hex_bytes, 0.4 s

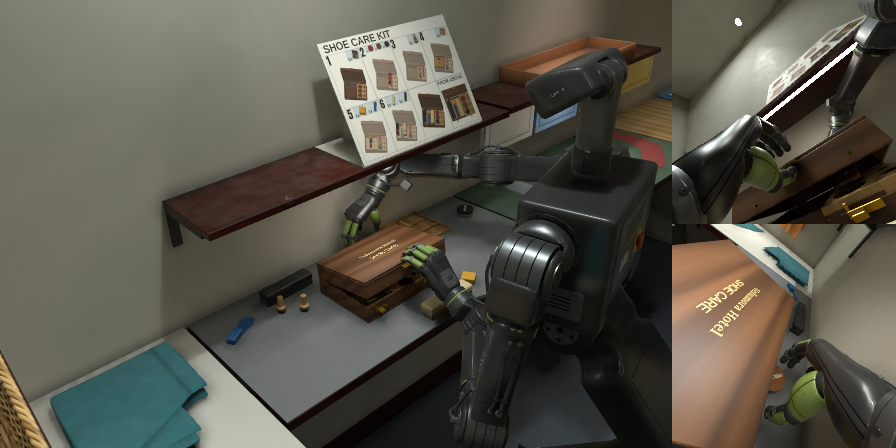R 24 860 1449, 1 100 -9, -82 -4 -57, 68, tips 15 5 125, 24 88 125, 6 88 126, -10 40 66, -21 39 60. L 137 795 1246, -64 18 74, 12 98 -13, 23, tips 15 -26 124, 21 -64 125, 4 -64 125, -13 -65 121, -28 -67 109. Base. Camera 913, -3 48 88, 100 6 0

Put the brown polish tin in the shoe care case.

80D83181081280E8034A5800800800800800800800800800800800800800800800800800800800800800C877FB8037F3800800800800800800800800800800800800800800800
